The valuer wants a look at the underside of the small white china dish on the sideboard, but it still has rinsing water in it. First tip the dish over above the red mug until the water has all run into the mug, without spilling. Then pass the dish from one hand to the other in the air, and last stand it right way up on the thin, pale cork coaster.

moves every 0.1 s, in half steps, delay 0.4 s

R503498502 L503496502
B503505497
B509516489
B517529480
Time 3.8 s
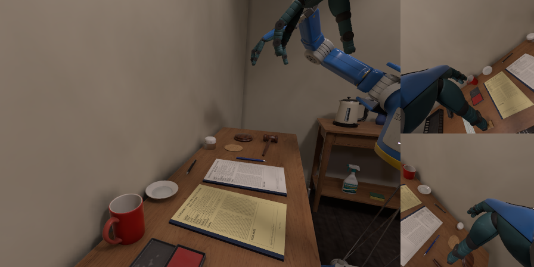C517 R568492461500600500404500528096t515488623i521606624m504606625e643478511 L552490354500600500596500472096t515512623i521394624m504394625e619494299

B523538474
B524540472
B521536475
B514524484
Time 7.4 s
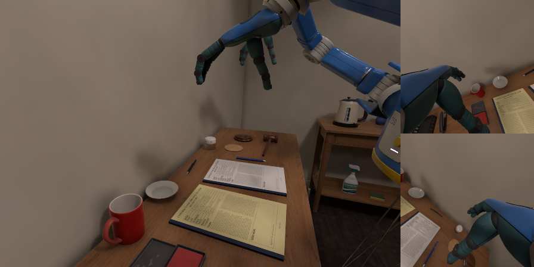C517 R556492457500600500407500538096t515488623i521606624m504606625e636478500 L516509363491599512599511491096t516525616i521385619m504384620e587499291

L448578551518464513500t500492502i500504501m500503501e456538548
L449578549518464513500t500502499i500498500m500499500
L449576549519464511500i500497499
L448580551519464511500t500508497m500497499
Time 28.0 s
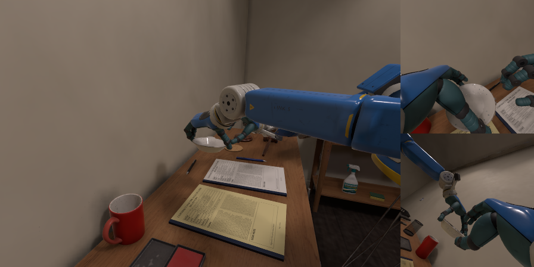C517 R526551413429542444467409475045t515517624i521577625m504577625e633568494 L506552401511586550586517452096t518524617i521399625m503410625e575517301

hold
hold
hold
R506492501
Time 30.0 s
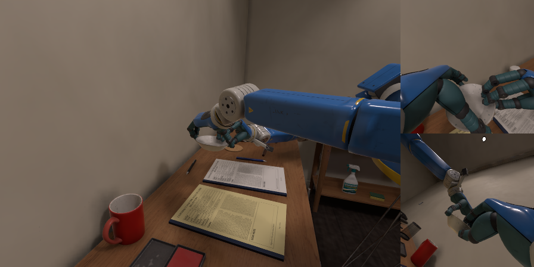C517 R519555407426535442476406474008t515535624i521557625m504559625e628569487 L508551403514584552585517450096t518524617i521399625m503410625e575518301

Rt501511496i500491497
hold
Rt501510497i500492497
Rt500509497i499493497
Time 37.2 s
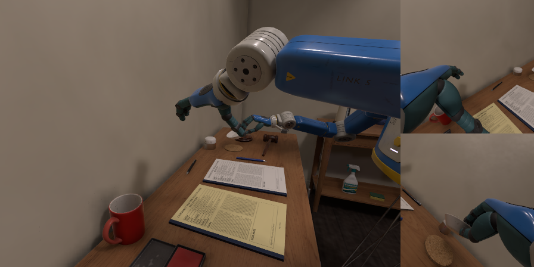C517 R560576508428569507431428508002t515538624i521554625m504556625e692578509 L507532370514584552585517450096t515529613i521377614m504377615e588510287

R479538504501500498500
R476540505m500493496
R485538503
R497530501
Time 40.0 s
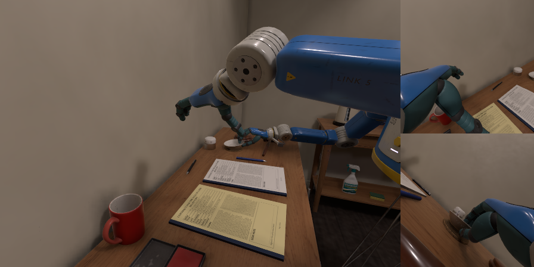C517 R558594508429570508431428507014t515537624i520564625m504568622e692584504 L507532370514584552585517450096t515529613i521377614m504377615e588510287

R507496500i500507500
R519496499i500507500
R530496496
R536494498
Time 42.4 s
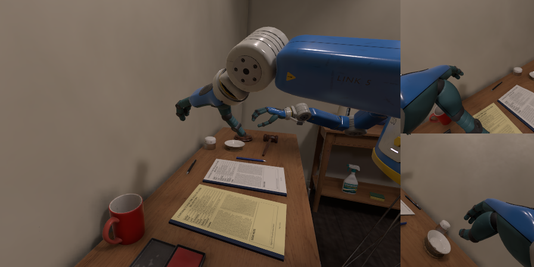C517 R577566506429570508431428507028t515537624i521580626m504581625e708571511 L507531370514584552585517450096t515529613i521377614m504377615e588510287

hold
hold
hold
hold
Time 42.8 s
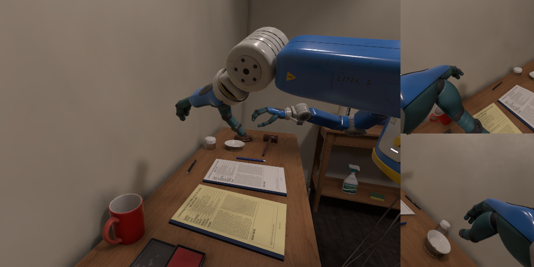C517 R577566506429570508431428507028t515537624i521580626m504581625e708571512 L507531370514584552585517450096t515529613i521377614m504377615e588510287

hold
hold
hold
hold
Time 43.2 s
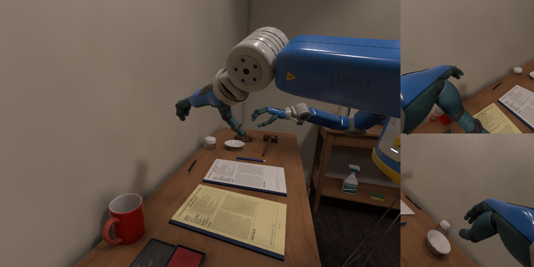C517 R577566506429570508431428507028t515537624i521580626m504581625e708571512 L507531370514584552585517450096t515529613i521377614m504377615e588510287

hold
hold
hold
hold
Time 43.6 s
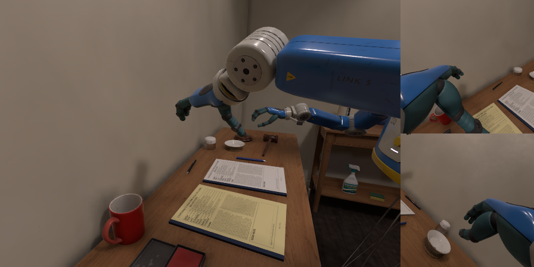C517 R577566506429570508431428507028t515537624i521580626m504581625e708571512 L507531370514584552585517450096t515529613i521377614m504377615e588510287

hold
hold
hold
hold
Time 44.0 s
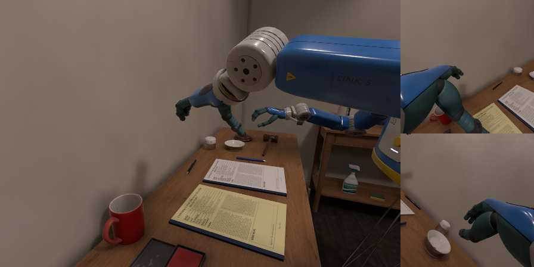C517 R577566506429570508431428507028t515537624i521580626m504581625e708571512 L507531370514584552585517450096t515529613i521377614m504377615e588510287

done
